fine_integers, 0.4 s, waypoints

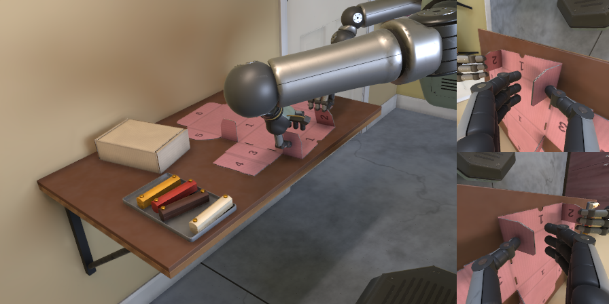R 481 -112 70, -3 66 -75, -3 75 66, 41, tips 0 -31 145, 23 28 146, 0 28 146, -23 28 146. L 475 82 69, 2 -65 -76, -4 76 -65, 40, tips 0 30 145, 23 -28 147, 0 -28 147, -23 -28 147. Base. Camera -146 1100 695, 57 -66 -49, -79 -61 -8
48081,-11209,7016,631,-29253,-11007,4093,0,-3067,14523,2303,2790,14630,0,2796,14638,-2303,2796,14638,47471,8210,6896,-691,29388,-10954,4001,0,2999,14506,2303,-2772,14660,0,-2772,14660,-2303,-2771,14660,0,0,0

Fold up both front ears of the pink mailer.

47916,-7397,4916,642,-28310,-13227,4004,0,-2971,14508,2303,2797,14624,0,2844,14622,-2303,2844,14622,47606,4348,4744,-658,28426,-13237,3903,0,2871,14483,2303,-2742,14696,0,-2741,14696,-2303,-2741,14696,8,-1,-5
